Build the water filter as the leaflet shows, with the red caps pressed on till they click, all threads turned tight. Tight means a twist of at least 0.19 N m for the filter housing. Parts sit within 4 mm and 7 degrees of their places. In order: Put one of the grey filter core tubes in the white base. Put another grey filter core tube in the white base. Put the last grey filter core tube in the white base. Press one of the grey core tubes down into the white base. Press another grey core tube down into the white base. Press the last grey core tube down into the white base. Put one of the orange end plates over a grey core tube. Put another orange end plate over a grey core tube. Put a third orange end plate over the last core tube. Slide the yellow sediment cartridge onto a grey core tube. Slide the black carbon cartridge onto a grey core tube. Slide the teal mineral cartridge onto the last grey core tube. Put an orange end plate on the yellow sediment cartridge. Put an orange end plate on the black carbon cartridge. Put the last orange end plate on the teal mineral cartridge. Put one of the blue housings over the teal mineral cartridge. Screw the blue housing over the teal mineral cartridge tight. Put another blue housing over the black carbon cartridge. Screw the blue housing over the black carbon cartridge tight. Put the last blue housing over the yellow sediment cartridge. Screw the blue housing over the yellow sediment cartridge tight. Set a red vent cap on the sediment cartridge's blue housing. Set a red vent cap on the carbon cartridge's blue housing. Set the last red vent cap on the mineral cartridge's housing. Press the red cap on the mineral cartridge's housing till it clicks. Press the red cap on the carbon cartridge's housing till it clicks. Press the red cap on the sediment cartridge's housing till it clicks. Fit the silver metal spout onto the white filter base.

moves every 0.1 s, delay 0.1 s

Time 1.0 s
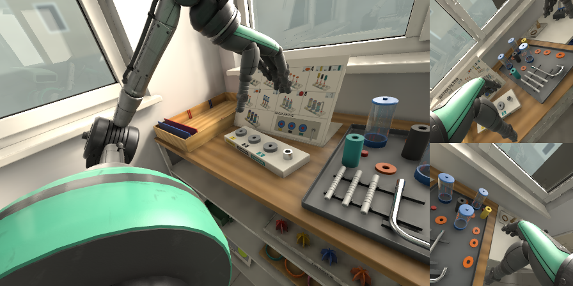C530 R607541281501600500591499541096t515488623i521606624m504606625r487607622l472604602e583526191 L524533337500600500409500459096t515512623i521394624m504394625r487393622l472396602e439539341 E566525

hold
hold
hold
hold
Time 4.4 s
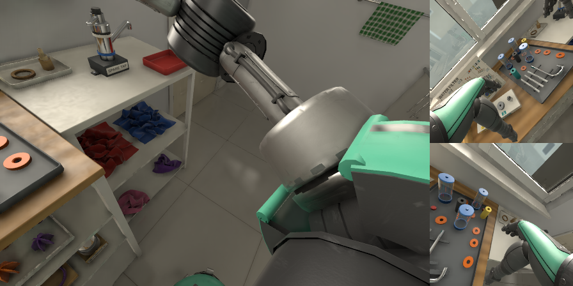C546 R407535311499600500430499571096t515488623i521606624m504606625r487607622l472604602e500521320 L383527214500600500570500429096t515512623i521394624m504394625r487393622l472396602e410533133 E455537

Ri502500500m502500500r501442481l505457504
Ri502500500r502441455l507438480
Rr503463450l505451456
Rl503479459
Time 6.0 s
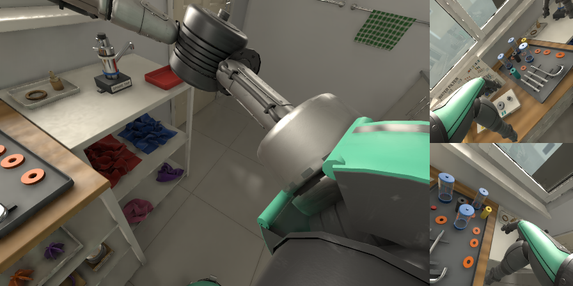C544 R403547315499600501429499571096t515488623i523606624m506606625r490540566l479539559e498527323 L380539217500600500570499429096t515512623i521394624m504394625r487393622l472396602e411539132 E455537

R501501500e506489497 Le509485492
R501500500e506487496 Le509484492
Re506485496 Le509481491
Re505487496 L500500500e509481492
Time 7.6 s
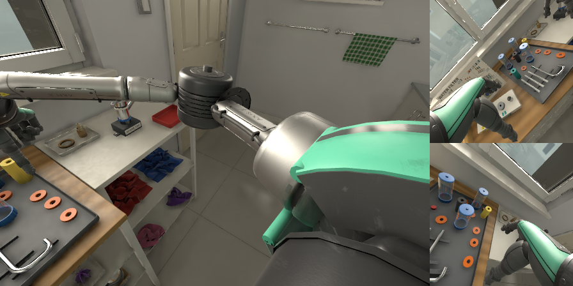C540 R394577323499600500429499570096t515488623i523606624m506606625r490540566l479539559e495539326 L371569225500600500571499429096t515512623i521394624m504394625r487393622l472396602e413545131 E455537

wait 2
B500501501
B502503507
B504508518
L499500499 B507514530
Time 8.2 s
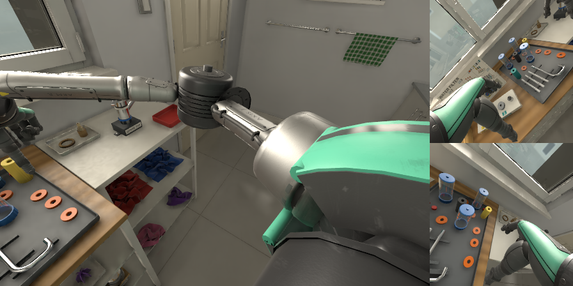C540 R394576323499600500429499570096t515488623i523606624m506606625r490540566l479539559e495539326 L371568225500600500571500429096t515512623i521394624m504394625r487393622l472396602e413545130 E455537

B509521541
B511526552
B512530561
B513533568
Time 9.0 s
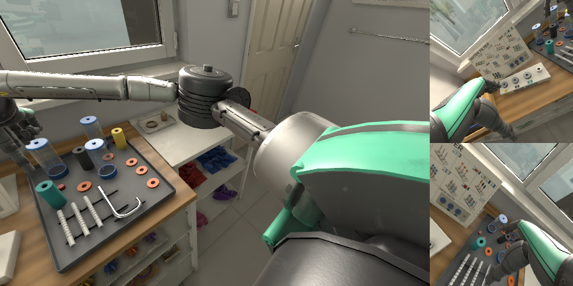C540 R394576323499600500429499570096t515488623i523606624m506606625r490540566l479539559e495539326 L371568225500600500571500429096t515512623i521394624m504394625r487393622l472396602e413545130 E455537

B516541583
B515539580
B515537576
B514534570
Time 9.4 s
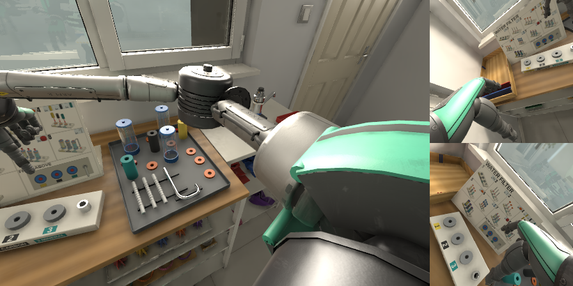C540 R394577323500600500429499570096t515488623i523606624m506606625r490540566l479539559e496539326 L371568225501600500571500429096t515512623i521394624m504394625r487393622l472396602e414545130 E455537

B513531562
B511526554
B509521544
B507516533
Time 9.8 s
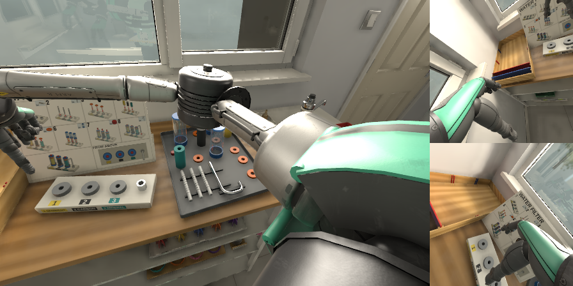C540 R394577323500600501429499570096t515488623i523606624m506606625r490540566l479539559e496539326 L371569225501600500571500429096t515512623i521394624m504394625r487393622l472396602e414545131 E455537

B504511521
R502499501 B502505510
hold
hold
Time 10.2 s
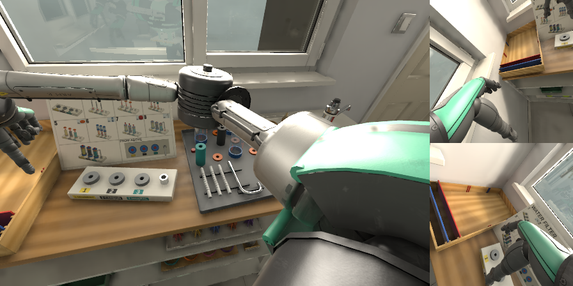C540 R394577323500600501429499570096t515488623i523606624m506606625r490540566l479539559e496539327 L371569225501600500571500429096t515512623i521394624m504394625r487393622l472396602e414545131 E455537

hold
hold
hold
hold
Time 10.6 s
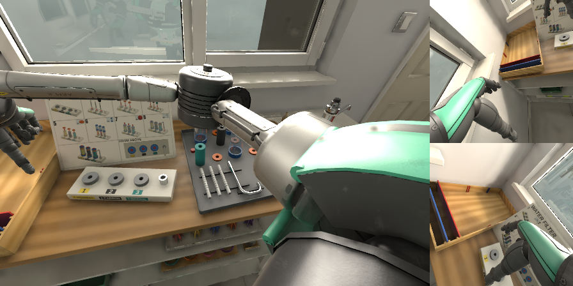C540 R394576323499600500429499570096t515488623i523606624m506606625r490540566l479539559e495539326 L371568225500600500571500429096t515512623i521394624m504394625r487393622l472396602e413545130 E455537

hold
hold
hold
R499500497499500501500
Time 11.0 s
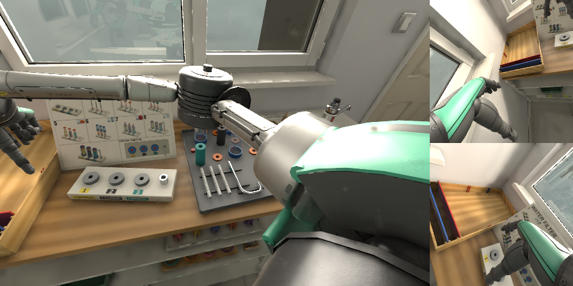C540 R394576323499600500429499570096t515488623i523606624m506606625r490540566l479539559e495539326 L371568225500600500571500429096t515512623i521394624m504394625r487393622l472396602e413545131 E455537

R498501492496500502500
R496501486493500503500e500498500
R495502481490500503500e500496500
R494501474486500505500e499496500
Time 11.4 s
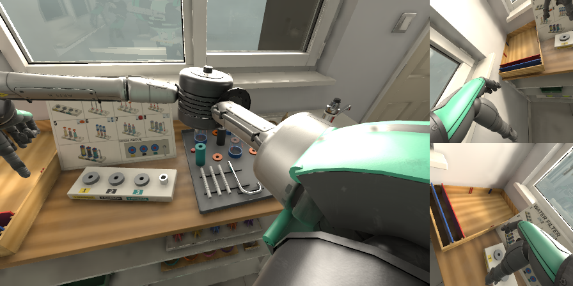C540 R393577320497600495429501570096t515488623i523606624m506606625r490540566l479539559e495539326 L371568225500600500571500429096t515512623i521394624m504394625r487393622l472396602e414545131 E455537

R493501468482500506500e501497501
R492499463479501506500e500496500
R493498457476502506500e500496500
R493494452472504506500e500496500
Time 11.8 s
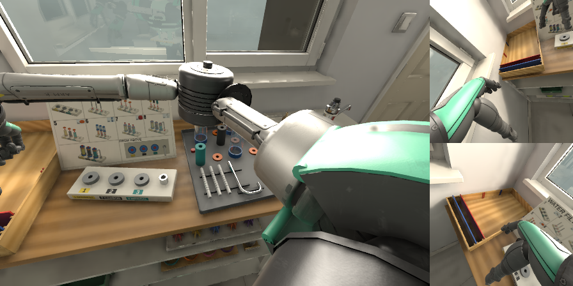C540 R390577306490596472429512569096t515488623i523606624m506606625r490540566l479539559e495537326 L371568225500600500571500429096t515512623i521394624m504394625r487393622l472396602e413545131 E455537

R494490449468505505500e500495500
R495485447464507504500e502495501
R497480447461509502500e502494501
R498476449458511499500e502494501
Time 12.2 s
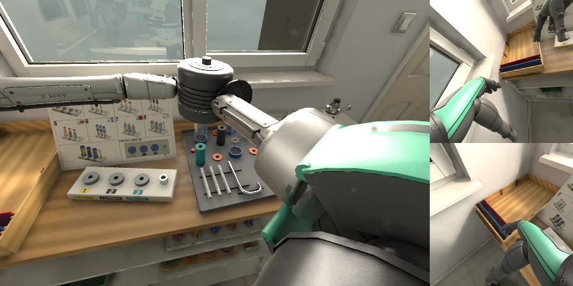C540 R387573284480574436431536563096t515488623i523606624m506606625r490540566l479539559e495536326 L371568225500600500571500429096t515512623i521394624m504394625r487393622l472396602e413545131 E455537

R497470452456513497500e500495500
R496467457453516494500e500495500
R495464464451518491500e501493500
R493463474450520488500e501492500
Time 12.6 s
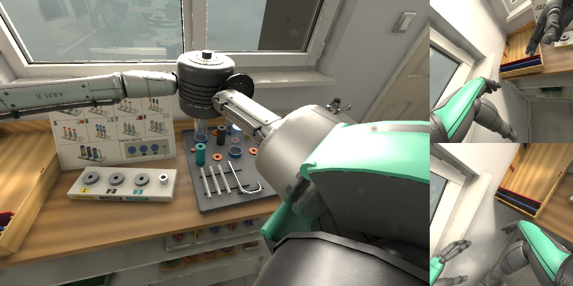C540 R385560263467526409443572541096t515488623i523606624m506606625r490540566l479539559e495533326 L371568225500600500571500429096t515512623i521394624m504394625r487393622l472396602e413545131 E455537

R491465484448521485500e503493501
R489469495447523482500e502495501
R485473506445526479500e501494500
R480478517442529478500e501497500
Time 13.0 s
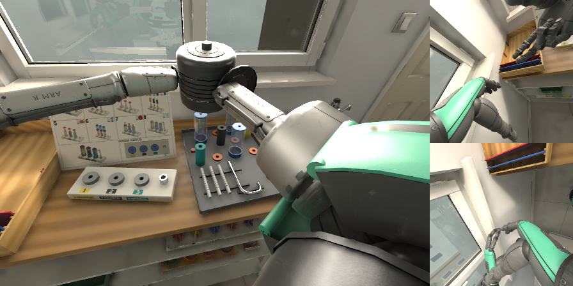C540 R380544256441472425466594491096t515488623i523606624m506606625r490540566l479539559e496530326 L371568225500600500571500429096t515512623i521394624m504394625r487393622l472396602e413545131 E455537

R476481525439532480500
R475483530439532484500
R478484531441531489500e490512494
R483487533444530493500e489512493
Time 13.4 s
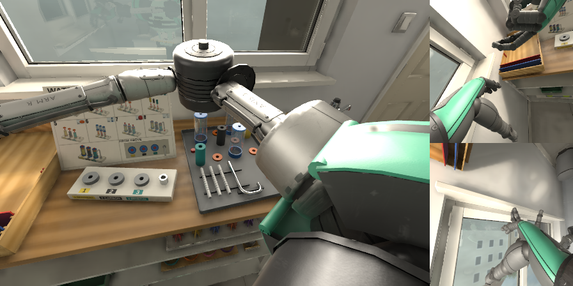C540 R370534267411456492473567431096t515488623i523606624m506606625r490540566l479539559e494530325 L371568225500600500571500429096t515512623i521394624m504394625r487393622l472396602e413545131 E455537

R490490533445528497500e488514492
R496498534445527499500e490518493
R501501532447526502500e489517491
R505507530449526503500e490516491
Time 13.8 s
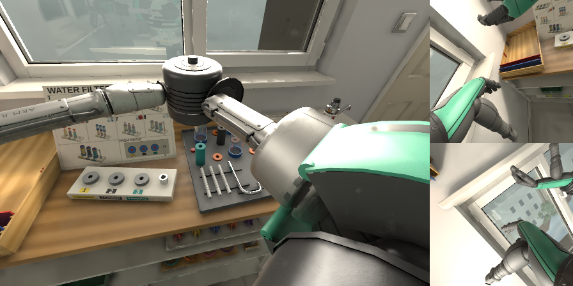C540 R365532284418483554444505417096t515488623i523606624m506606625r490540566l479539559e490535322 L371568225500600500571500429096t515512623i521394624m504394625r487393622l472396602e414545131 E455537

R509512526451526505500e491515491
R512515523454525506500e491515491
R515517520458524507500e491513491
R517518516462524507500e492513491
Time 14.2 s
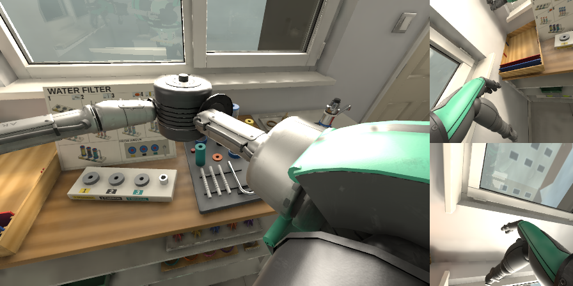C540 R369539296441528576422454457096t515488623i523606624m506606625r490540566l479539559e486542319 L371568225500600500571500429096t515512623i521394624m504394625r487393622l472396602e413545131 E455537

R518518513466523506500e493512491
R518517510470522506500e493511491
R518515507474521506500e494509492
R517515505478520505500e495508493
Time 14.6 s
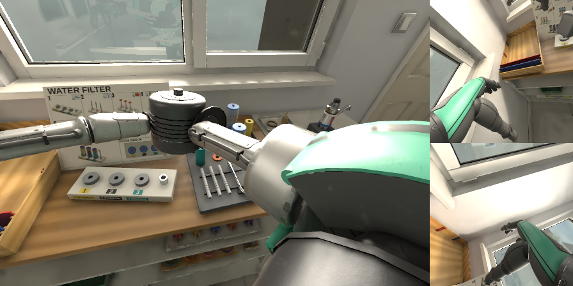C540 R377548301461561569422439510096t515488623i523606624m506606625r490540566l479539559e484547316 L371568225500600500571500429096t515512623i521394624m504394625r487393622l472396602e413545131 E455537

R515512504481518505500e495506493
R513511503485515504500e496506494
R512508502488512503500e498506496
R510506501491509502500e498503497
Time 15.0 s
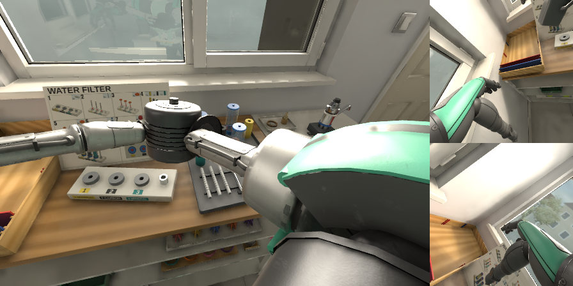C540 R384554303472577557433441546096t515488623i523606624m506606625r490540566l479539559e482550314 L371568225500600500571500429096t515512623i521394624m504394625r487393622l472396602e414545131 E455537

R507504501494507501500
R503502500497504501500
hold
hold
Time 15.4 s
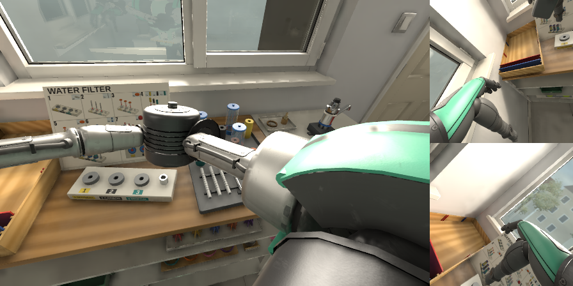C540 R387557303475582552440445558096t515488623i523606624m506606625r490540566l479539559e482551313 L371568225500600500571500429096t515512623i521394624m504394625r487393622l472396602e413545131 E455537

hold
Re499507497
Re499520492
Re498530486
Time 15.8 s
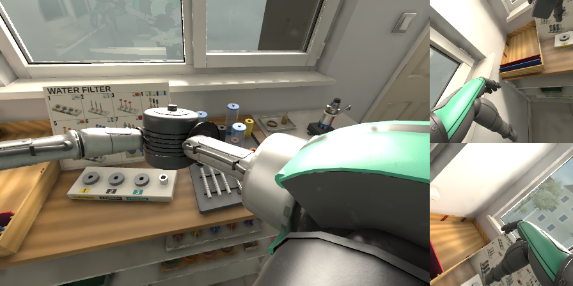C540 R387556303475582552440445558096t515488623i523606624m506606625r490540566l479539559e482552312 L371568225500600500571500429096t515512623i521394624m504394625r487393622l472396602e413545131 E455537

R500499499e498532482
Re498531480
Re499528479
hold
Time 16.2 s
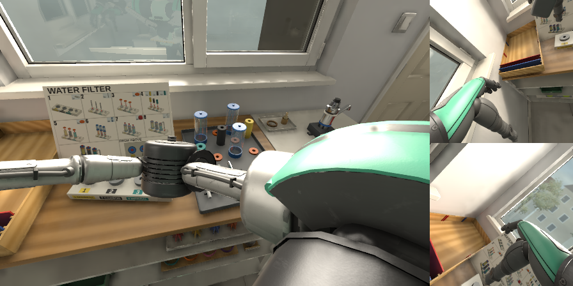C540 R387556303475582552440445558096t515488623i523606624m506606625r490540566l479539559e481564305 L371568225500600500571500429096t515512623i521394624m504394625r487393622l472396602e414545131 E455537

Re500507493
hold
hold
R501499501i500498501 Lm500501500r500501500
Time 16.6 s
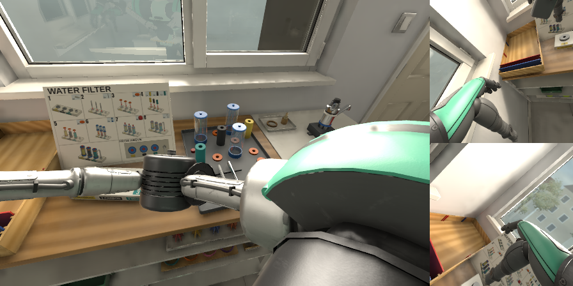C540 R387556303475582552440445558096t515488623i523606624m506606625r490540566l479539559e481569301 L371568225500600500571500429096t515512623i521394624m504394625r487393622l472396602e413545131 E455537

R504495503500499499500t500506501i500491501m500494500e502494509 Lt500494501i500506501m500506500r500506500l500504502
R508492507499497498500t500511501i500486501m500488500e506491517 Lt500489501i500511501m500512500r500512500l500509504
R519498516497493496500t500511501i501488500m500488500e519500526 Lt500488501i500512501m500512500r500512500
R530508524496489495500t500512500i501490500m500488500e533513530 Lt500487500i500512500m500512500r500512500
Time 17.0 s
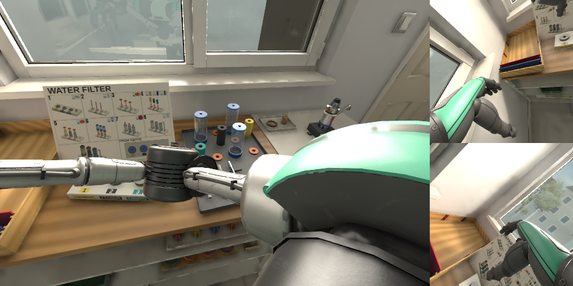C540 R389554305475583551437446557085t515496624i523593626m506598625r490540566l479539559e482567305 L371568225500600500571500429086t515504624i521404626m504403625r488402622l472402605e414545131 E455537

R538518530495486493500t500512500i500489500m500488500e545521532 Lt500488500i500511500m500512500r500512500l501505503
R540522531495485492500t500513500i500488500m500488500e550525526 Lt500488500i500511500m500512500r500512500l501510503
R540524531494485492500t500513500i500489500m500488500e553524522 Lt500496500i500501500m500501500r500506500l501510503
R540525531494485493500t500511500i500488500m500488500 Lt500487499i500505499m500502499r500504500l500509501
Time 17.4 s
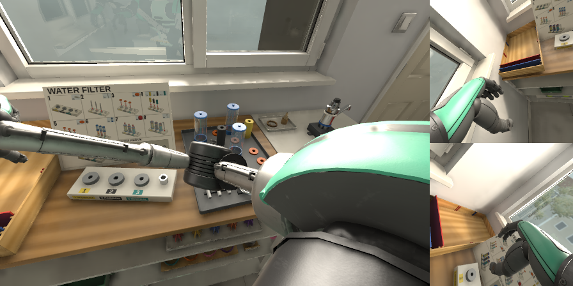C540 R404562316475588540422457546056t515511624i524580626m506583625r490540566l479539559e498574317 L371568225500600500571500429057t515489624i521417626m504417625r488417622l473411609e413545130 E455537

R540526530495485492500t500510500i500487500m500488500 Lt500498500i500504500m500503500r500502500l500504500
R541526529495485492500t500509500i500494500m501488500 Lt500494500i500505500m500504500l500503500
R541526528495485492500t500509500i500495500m501495500 Lt501485497i500510499m500508499
R542527526494486492500t500503500m500496500 Lt500502500i500499500m500501500
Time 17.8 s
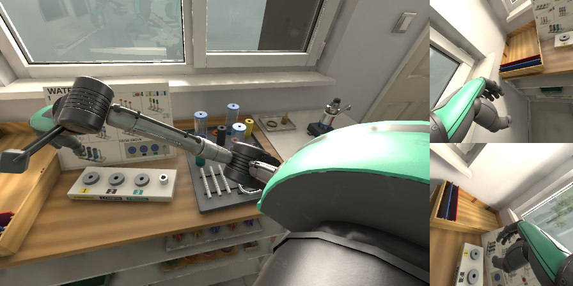C540 R421573328477593529410468530030t515523624i524568626m506568626r490540566l479539559e521580324 L371568225500600500571500429047t515483624i521421625m504420625r488420622l473418609e414545131 E455537

R543527523494486492500t500504500 Li500497500
R544527521494485492500t500503499i500497499m500497499 L500500501m500498501
R545526519494485493500t501512497i499493498m500493498r500501498l500500498 L502500505500502500500i500499500
R546526517494485493500t500502500i500499500m500499500r500501500l500499500 L503501511500505500500
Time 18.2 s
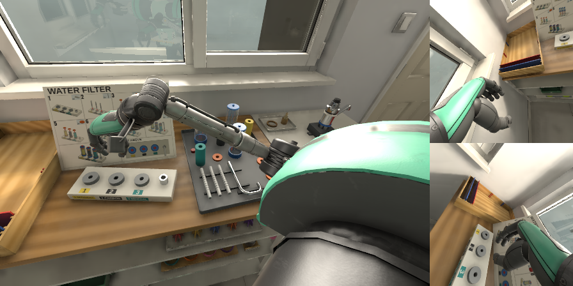C540 R439585337483597517403480512021t515529624i524564625m506565625r490540566l479539559e544579327 L371568225500600500570500429049t515485624i521421625m504421625r488420622l473418609e413545131 E455537

R546527514494485492500t500498501i500502501m500502501l500500501 L505501519500509500500
R546527512494485492500r500500501 L507502525500513500500e487495512
R546527510494485492500i500502500 L509503529500515500500e484492515
R547527507495485492500 L509502531500515500500
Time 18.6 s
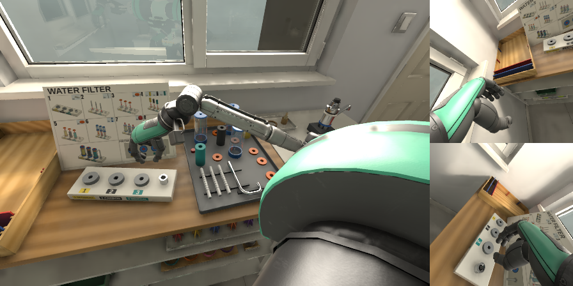C540 R458596342490599507401491493021t515529624i524564626m506565625r490541566l479539560e563573325 L373569234500600500560500420050t515486624i521421625m504421625r488420622l473418609e409542134 E455537

R548527506495486492500 L510502532500515500500
R548527505496488494500 L510502532501515500500
R545526504497492496500 L510503530501515500500
R541525503e527478488 L509502528500514500500
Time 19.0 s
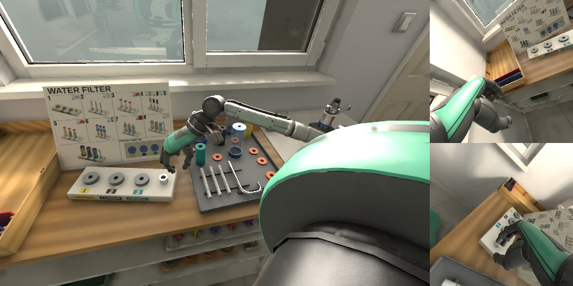C540 R478607344499600500403499475021t515529624i524565625m506565625r490541566l479539560e577564322 L377570246500600500541499409050t515486624i521421625m504421625r488420622l473418609e402536141 E455537

R539526502e525492482 L509502528500514500500
R540530502 L509502530501514500500e488480524
R534530502 L510503531501515500500
R522525502 L510501532501515500500
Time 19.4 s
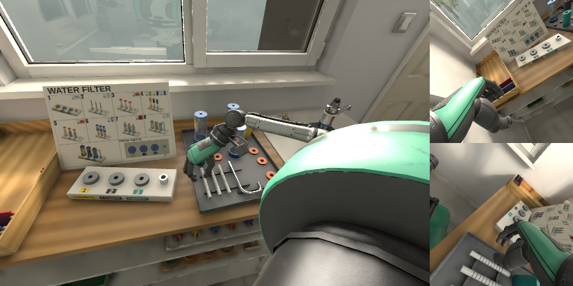C540 R494618346499600500404499474021t515529624i524565625m506565626r490541566l479539560e587561315 L381571258500600499522499402050t515486624i521421625m504421625r488420622l473418609e397528150 E455537

R510517501 L511503532500516500500
R503508500 L510503532500516500500e491482532
L509503531501515500500e493483532
L509502529501513499500e495485530
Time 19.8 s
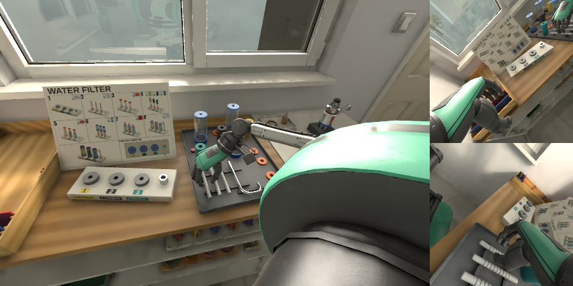C540 R498624346500600500404500474022t515529624i524565625m506565626r490541566l479539560e589564310 L385573271500600499499499400050t515486624i521421625m504421625r488420622l473418609e392520163 E455537

L508501523501511499500e496490526
L506501516500508500500e498493519
L503500509500505500500e499496511
L501500504
